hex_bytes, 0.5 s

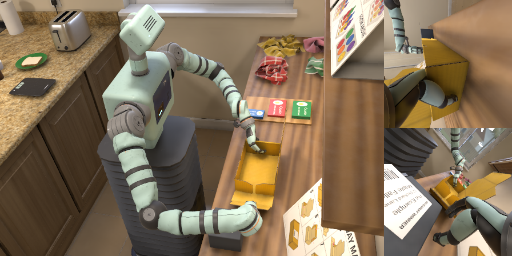R 79 1086 794, 4 99 14, 27 -14 95, 48, tips 13 9 104, 17 69 105, 3 69 105. L 182 1133 1184, 66 73 -17, 25 0 97, 6, tips 15 -30 104, 17 -48 105, 4 -49 104. Base. Camera 1162, -7 64 77, 99 11 0

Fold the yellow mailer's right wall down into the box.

7FB8E588075A7EF80B67D800800800800800800800800800800800800800800800FFF800800800800800800800800800800800800
